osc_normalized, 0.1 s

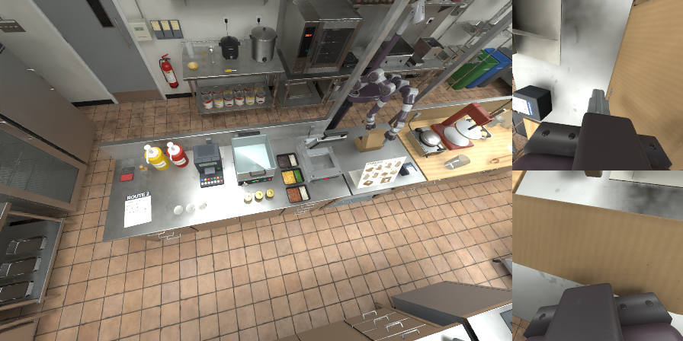R 440 -9 121, 55 26 -79, 42 -91 -1, 0. L 597 38 164, 22 0 -97, -97 -3 -22, 0. Base. Camera 1306 -1551 1540, -41 14 -90, 21 98 6

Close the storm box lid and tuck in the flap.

[0.000, 0.000, 0.000, 0.000, 0.000, 0.000, 1.00, 0.000, 0.000, 0.000, 0.000, 0.000, 0.000, 0.99, 0.000, 0.000, 0.000]
